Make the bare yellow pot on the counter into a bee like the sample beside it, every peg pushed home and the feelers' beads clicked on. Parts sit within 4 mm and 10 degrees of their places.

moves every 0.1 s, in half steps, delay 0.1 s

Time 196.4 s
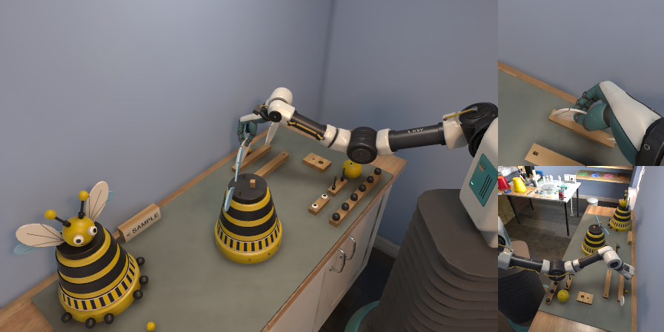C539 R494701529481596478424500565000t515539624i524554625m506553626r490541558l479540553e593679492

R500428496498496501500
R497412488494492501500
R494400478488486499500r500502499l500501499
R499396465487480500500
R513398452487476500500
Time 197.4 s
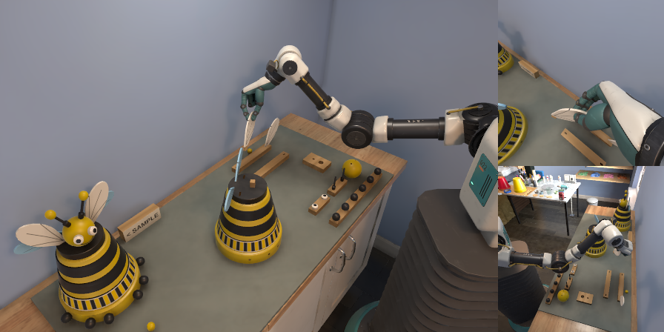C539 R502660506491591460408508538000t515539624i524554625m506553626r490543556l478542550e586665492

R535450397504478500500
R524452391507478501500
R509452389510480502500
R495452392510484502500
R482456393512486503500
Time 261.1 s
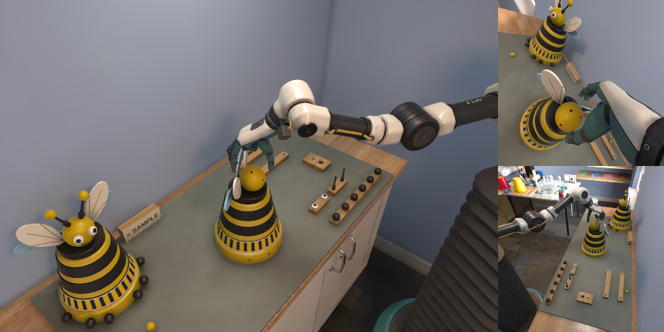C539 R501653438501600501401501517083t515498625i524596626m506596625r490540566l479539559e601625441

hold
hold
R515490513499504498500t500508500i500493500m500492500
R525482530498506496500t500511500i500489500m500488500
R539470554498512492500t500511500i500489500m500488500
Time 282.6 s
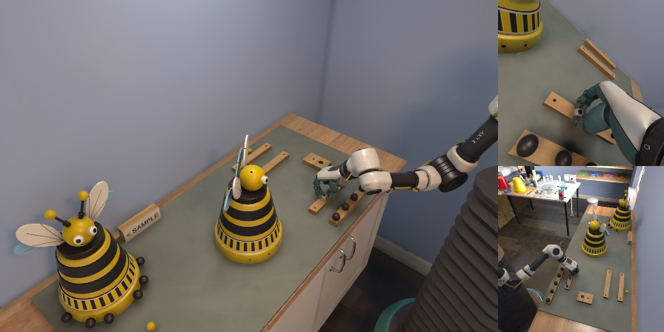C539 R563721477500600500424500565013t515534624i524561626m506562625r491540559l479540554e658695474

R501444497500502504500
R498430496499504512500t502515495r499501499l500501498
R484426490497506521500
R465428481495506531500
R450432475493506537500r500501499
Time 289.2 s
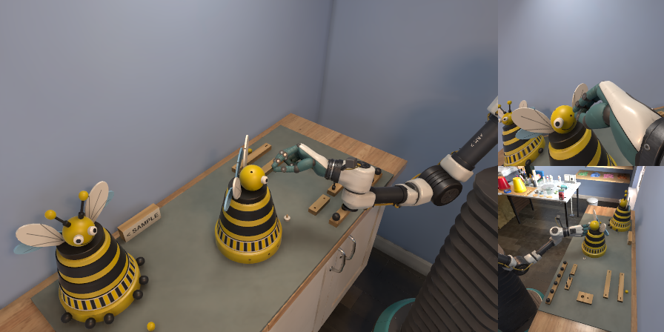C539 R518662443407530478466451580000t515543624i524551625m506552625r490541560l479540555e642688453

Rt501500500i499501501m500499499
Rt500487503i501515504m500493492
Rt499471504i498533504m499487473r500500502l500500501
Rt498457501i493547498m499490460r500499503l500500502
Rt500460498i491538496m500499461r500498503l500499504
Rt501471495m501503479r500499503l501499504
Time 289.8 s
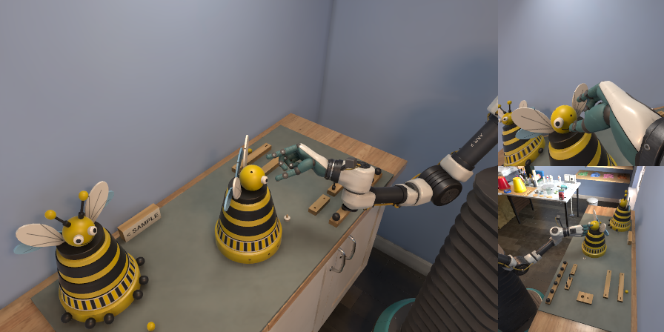C539 R518662443407530478466451580039t514509627i521588629m505539590r490540563l478540556e642688453

Ri496512496m501502493
Rm501502497
Rr500501501
Rr500501501
hold
hold
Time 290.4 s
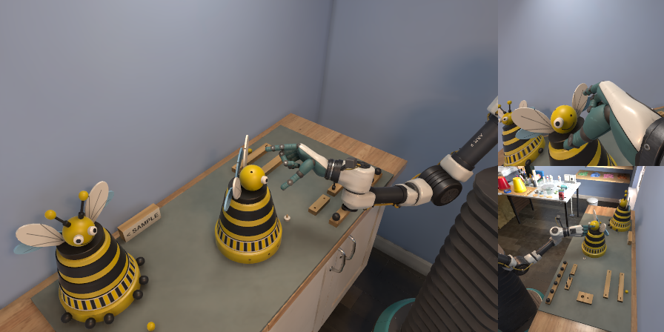C539 R518662443407530478466451580072t515488623i515606623m506544575r490540566l479539560e642688453

hold
R504498500t500502501i500498501
R508514512499500494500t500517502i500482502
R515532526498500486500i500483502
R520542542496498478500t500513500i500487500
R521548550495496471500t500508499i500491499
R522554547496492469500t500510500i500489500
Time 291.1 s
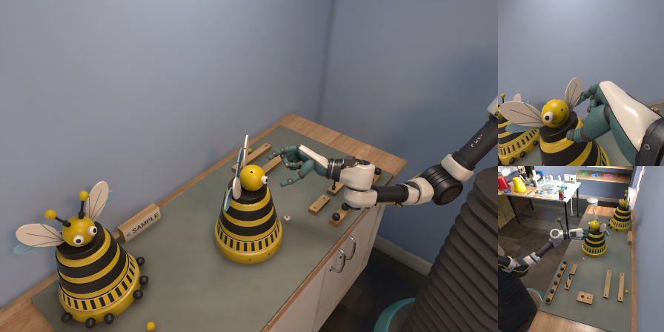C539 R520669449411540477460457581046t515505625i515588625m506544575r490540566l479539560e645691458

R523562538495488467500t500514500i500487500
R525566528496482464500t500512500i500487500
R526572521496480464500t500509500i500495500
R526574517496476469500t500502500i500495500
R526578517497474470500t500502500i500498500
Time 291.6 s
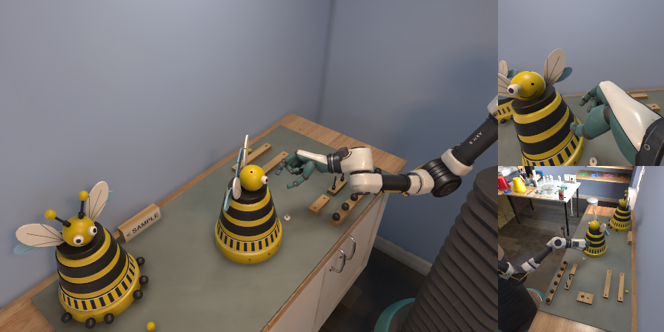C539 R527688457431562464439475575023t515520625i515573625m506544574r490540566l479539560e650692470

R525582519497472470500t500499500i500499500
R523582520496472473500t501506499i501494499m500500499r500500499l500500499
R518580520496472478500t500503500i500499500m500500499r500501500l499500500
R515574517495474480500t500506499i500494499r500500499l500500499
R506558508496480486500t499500500i499502500m500500501r500500501l500500501
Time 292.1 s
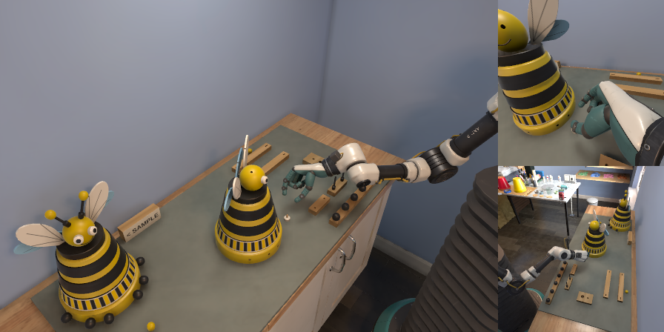C539 R533709462457573447419494558017t515524624i516569625m506544574r490540566l478539559e653691484

R499542498496488491500t500499500m500500501l501500500
R497520493498494496500
R499504494
R501496497
hold
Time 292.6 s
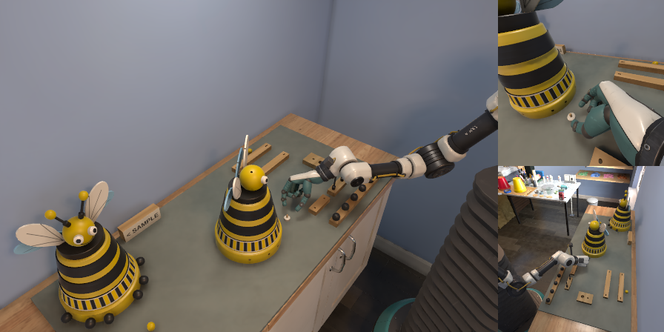C539 R533717462466574443414500551018t515524624i515570625m506544574r490540566l479539559e651690485

hold
hold
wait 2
R497512493
R491526486500498500500
R491532480
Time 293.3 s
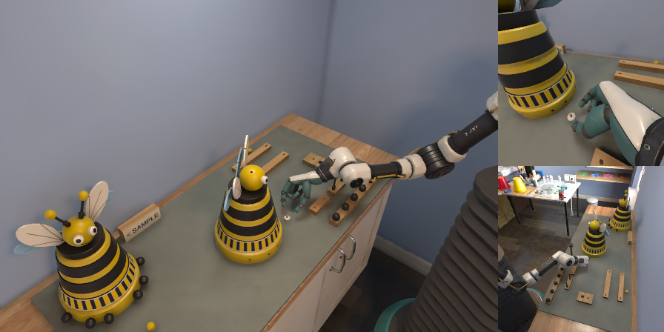C539 R532720461466574443414500551018t515524624i515570625m506544574r490540566l479539559e650690483

R491526480
R491522482
R492518484
R497510488
hold
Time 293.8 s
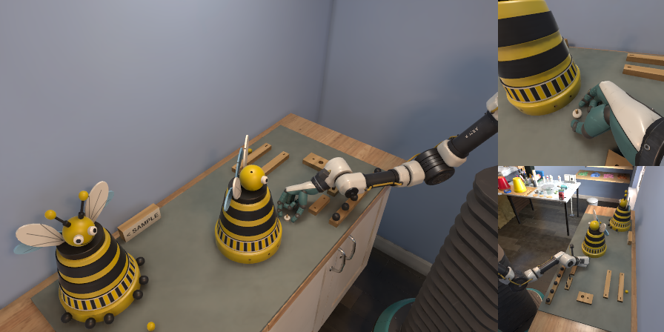C539 R529726457466574442414500550018t516524624i515570625m506544574r490540566l479539559e648690478

hold
Rt499504500i500497500
hold
Ri500496500
R502500499t499504500i500496500
Rt499504500
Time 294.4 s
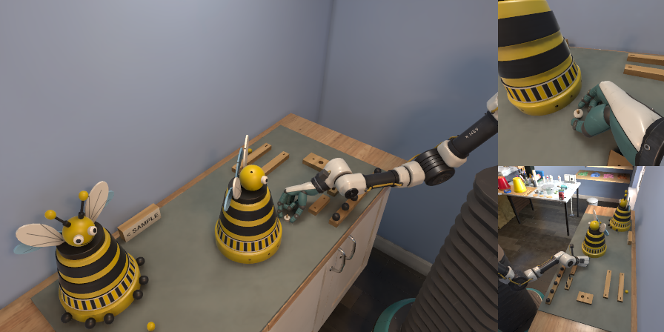C539 R529726457466574442414500550014t516527624i515568625m506544574r490540566l479539559e648690477

Rt499504500i500496500
Rt499504500i500496500
Rt499504500i500496500
Rt498504500i500495500
Rt499502499i500498499
Rt499506498i501494498m500500498r500500498l500500499
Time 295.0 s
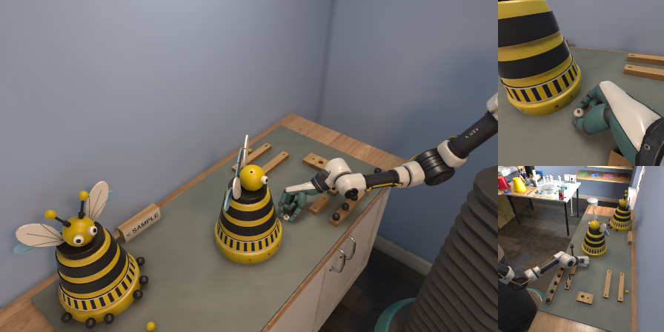C539 R529726457466574442414500551008t516531625i515564626m506544574r490540566l479539559e648690477

Rt500510497i502490497m500500497r500500497l500500497
Rl501500497
Rm500500497r500500497
Rm500500497r500500497l501501497
Rm500500497
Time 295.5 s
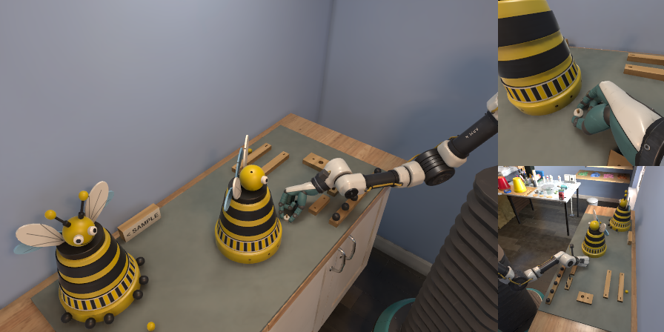C539 R529726457466574442414500550007t517531624i516562625m506544571r490540563l479539556e648690477

Rt499510497m500500497r500500497
Rm500500497r500500497l500500498
R502488499
R502468499502500499500m500500497r500501497l500500498
R503454501509500496500t500508498i500493498m500500497l500501498
R507454506521500492500t501505499i500496499m500501498l500501499
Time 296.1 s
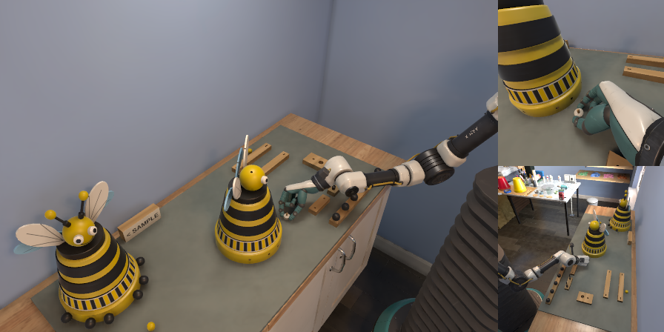C539 R529723457467575443414500551006t515532624i516563625m507544565r490540558l479540552e648690478

R510464511530500488500t501504499m500501500r499502501l500501501
R512474516535500485500m500500502r499501502l500500502
R512480521536500483500i500496499m500499503
R511484523536498483500r500500502l500499502
R511490523537498480500
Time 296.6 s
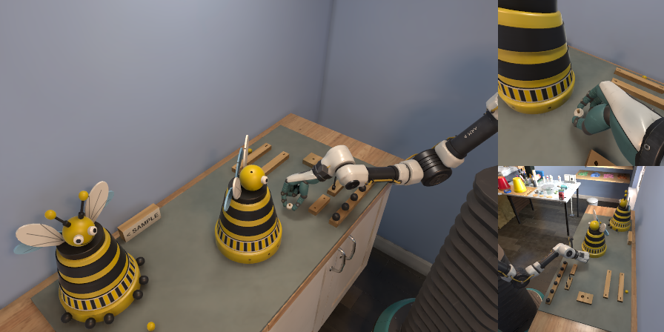C539 R532716463478592468413496550007t516532624i515563625m507544567r490542559l478541554e643689474

R510492522537498480500
R509494518535498481500
R507496519536498483500
R505498520536498483500
R505500520537496480500
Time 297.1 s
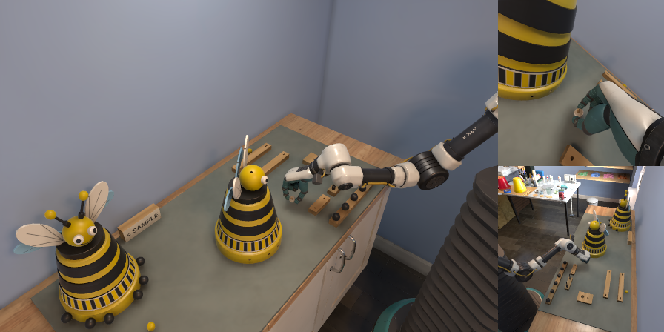C539 R535716469495600499412496547007t516532624i515563625m507543567r490542560l478540555e637686467

R505500520537496480500
R506500517536496483500
R508500516536496483500
R509502518536496483500
R509502518536494483500
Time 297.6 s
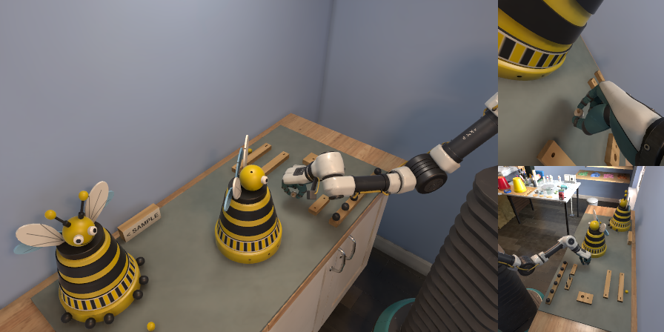C539 R536717476511595530410497542007t516532624i515563625m507543567r490542560l478540555e632683460

R511504519536494483500
R513504518536494483500
R516506519538496482500
R518508518537496485500
R518514516533496486500
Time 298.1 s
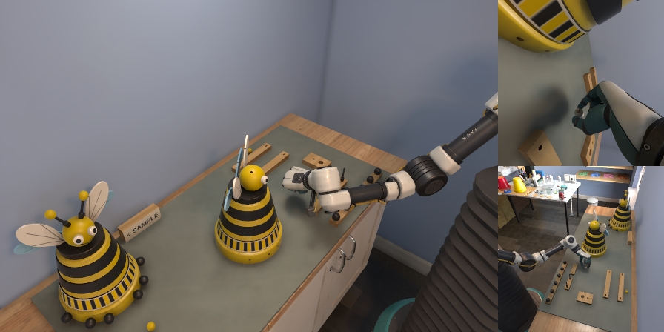C539 R540719482522578559407498537007t516532624i515563625m507543567r490542560l478540555e630681456

R516518510525496488500
R512516506518498491500
R505510502511498495500
hold
hold
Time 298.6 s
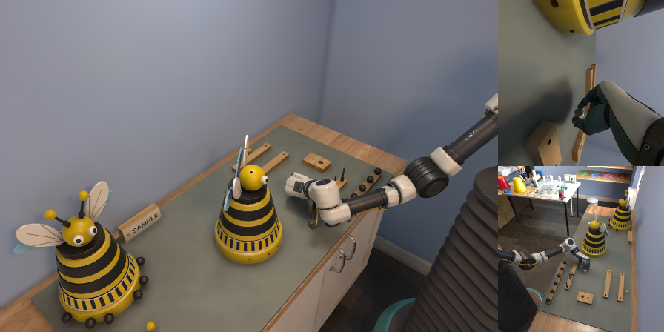C539 R542722484526567570406500535007t516532624i515563625m507543567r490542560l478540555e630681454

hold
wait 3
R503500501
R503506501
R503508501
R504508498
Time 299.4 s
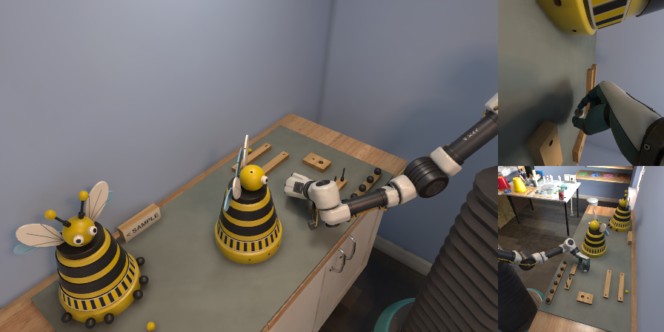C539 R542723484526567570406500535007t516532624i515563625m507543567r490542560l478540555e630681454

R504508498
R503508496
R502504499
Rt501503499i501497499
Rt500501500i500499500
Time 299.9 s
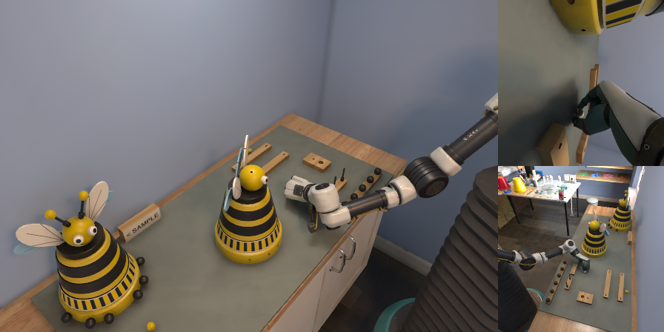C539 R542726484526567570406500535007t516532624i515563625m507543567r490542560l478540555e630681454

Rt500499500i500501500
Rt500497500i499503500
Rt501495500i500505500
Rt500493500i500505500m500500502r500500502l500500502
Rt500493500i500503500r500498503
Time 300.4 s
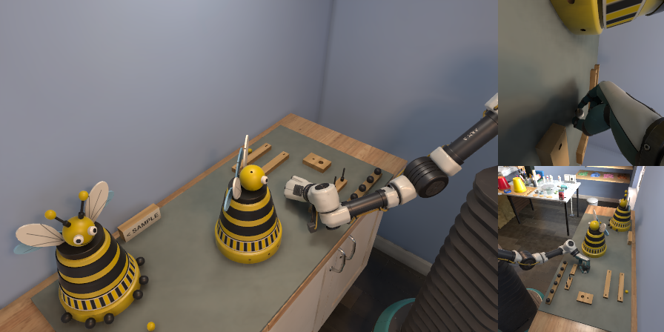C539 R542726484526567570406500535011t515529624i515566626m507544567r490542560l478540555e630681454

Rt500494500m500500502r500498504l500500503
Rt500499500m500500502
Rm500500502r500500502
Rt500502500m500500502r500500502l501500501
Rm500500502
Rm500500502
Rm500500502l500499501
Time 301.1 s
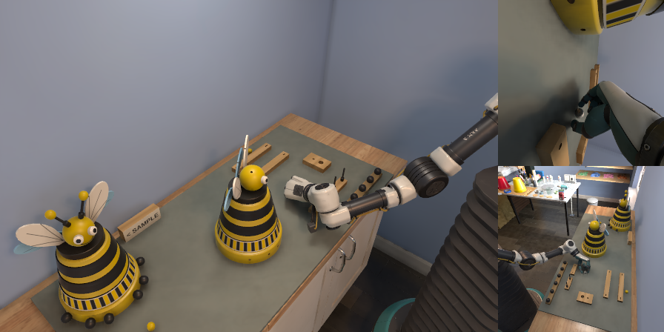C539 R542726484526567570406500535018t515524624i515570626m507543573r490540566l478539559e630681454

Rm500500502
hold
hold
Rl501500500
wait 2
R502494499493500503500
R503494501485500505500
R504492505476500509500
R505490506468500513500
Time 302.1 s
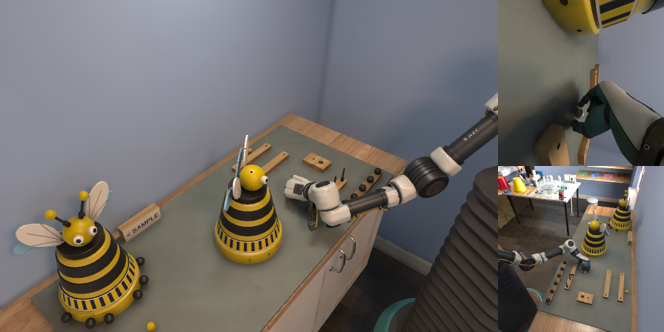C539 R542726484524572565406500535017t515524624i515570626m507543574r490540566l479539559e632683456

R505490506464500513500
R505490506464500513500
R505490506462500514500
R505490506463500515500
R503492507465500515500
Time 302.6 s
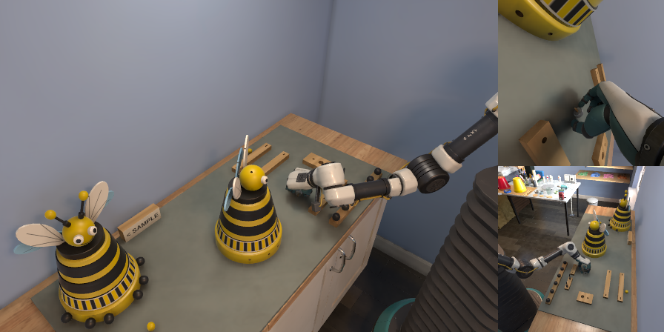C539 R542725485516589542406500535017t515524624i515570626m507543574r490540566l479539559e637686465

R504494505464500513500
R504494505462500514500
R505494506462500514500
R505494506462500514500
R505496506464500513500
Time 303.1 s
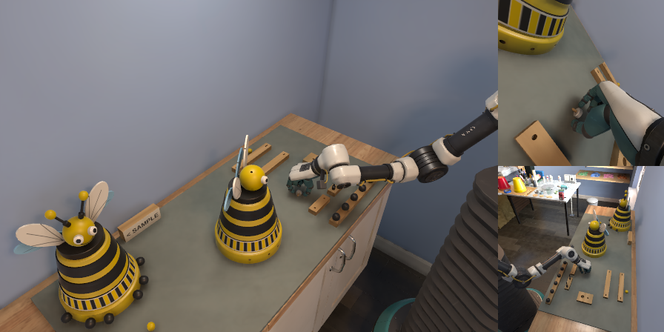C539 R542725486504599511406500535017t515524624i515570626m507543574r490540566l479539559e643688479

R505498506465500515500
R505498506463500515500
R504498505462500514500
R504498505462500514500
R503498505462500514500
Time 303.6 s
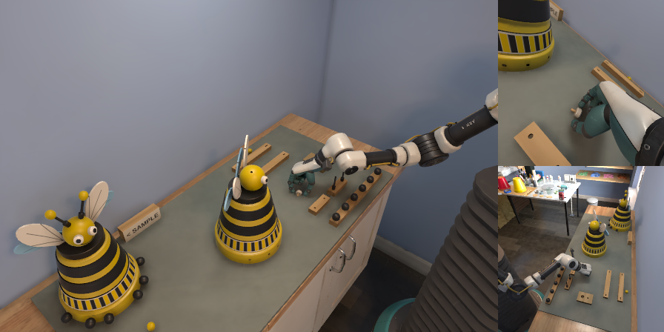C539 R542725486492597479406499535017t515524624i515570626m507543574r490540566l479539559e650685496

R503498507462500514500
R504500505462500514500
R504502505465500515500
R504500505467500514500
R504500503472500511500
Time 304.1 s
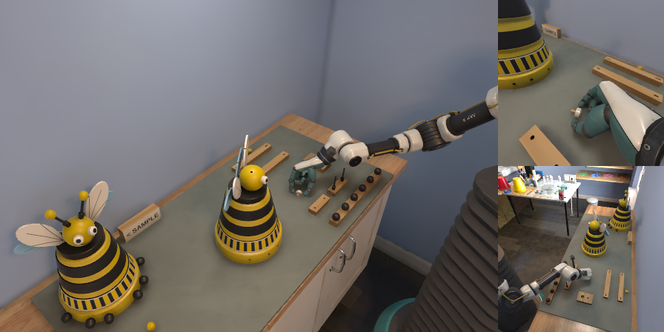C539 R543725487479582447406500535017t515524624i515570626m507543574r490540566l479539559e657679510

R503500501477500509500
R501498502485500505500
R502498499493500503500
R502498499
hold
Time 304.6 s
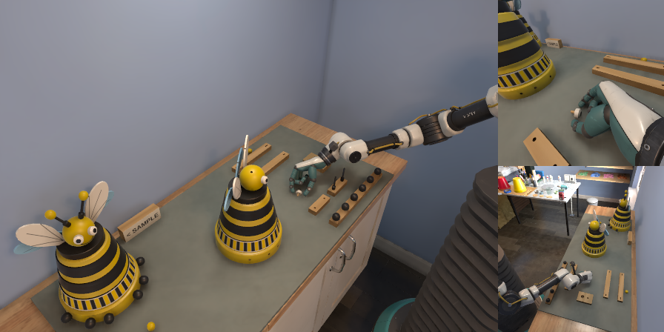C539 R543725487475572435407499536017t515524624i515570626m507543574r490540566l479539559e658678512

hold
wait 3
R500496496
R500498496t500504500i500494500
R500498496
Rt500504500i500494500
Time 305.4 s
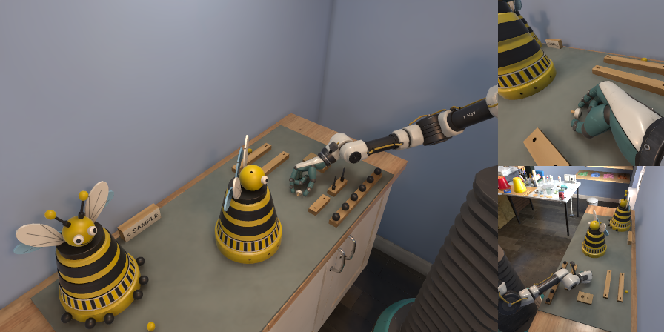C539 R542725487475572435407499535013t515527624i515566626m507543574r490540566l479539559e658678512

Rt500504500i501494500
Ri501494500
Rt500504500i501494500
Rt500503499i500495498
Rt500508498i501492497m500500498r500501498l500500498
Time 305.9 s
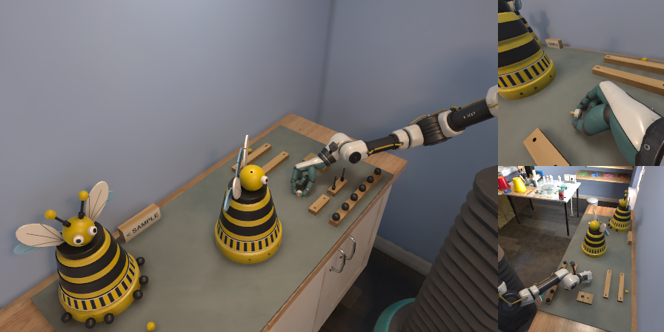C539 R542725487475572435407499536008t515529625i516561626m507543574r490540566l479539559e658678512

Rt501513496i502487495m500500497r500500497
Ri502488496l501500497
Rt501514496i502487496m500500497r500500497
Rm500500497r500500497l501501498
Rm500500497l500500498
Rm500500497r500500497l500500498
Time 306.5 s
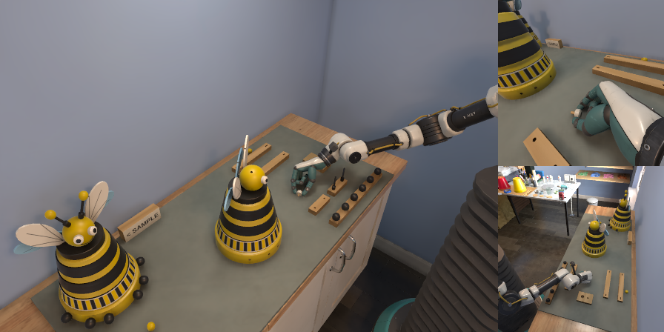C539 R542725487475572435407499535007t515530624i516560626m507544568r490540561l479540555e658678512

hold
Rm500500497r500501497l500501498
R501486497
R501468497m500500497r500501498l500501498
R501450497500502500500
R500438496502504499500
